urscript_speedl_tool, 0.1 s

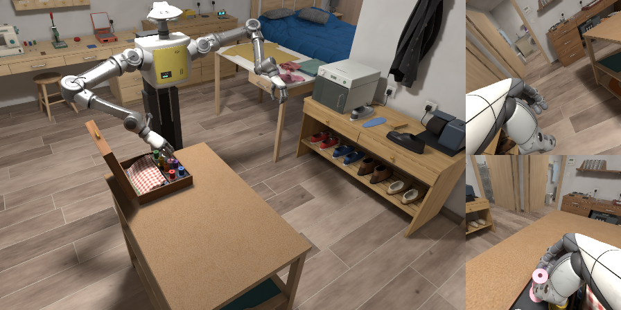R -311 936 1300, 33 88 34, 73 -1 -68, 23, tips 15 28 134, 25 67 135, 6 67 136, -11 62 131. L 301 861 1768, 0 99 -11, -65 9 76, 50, tips 13 -18 134, 25 -83 136, 7 -83 135, -11 -84 131. Base. Camera 1054, 1 59 81, 100 -2 0

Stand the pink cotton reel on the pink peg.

speedl(in_tool([-0.008, 0.001, 0.018, 0.00, 0.00, 0.00]), a=5) # right
rq_move(235) # right
set_thumb([0.000, 0.000, 0.000]) # right
set_index([0.000, 0.000, 0.000]) # right
set_middle([0.000, 0.000, 0.000]) # right
set_ring([0.000, 0.000, 0.000]) # right
speedl(in_tool([0.000, 0.000, 0.000, 0.00, 0.00, 0.00]), a=5) # left
rq_move(132) # left
set_thumb([0.000, 0.000, 0.000]) # left
set_index([0.000, 0.000, 0.000]) # left
set_middle([0.000, 0.000, 0.000]) # left
set_ring([0.000, 0.000, 0.000]) # left
set_base([0.000, 0.000, 0.00])
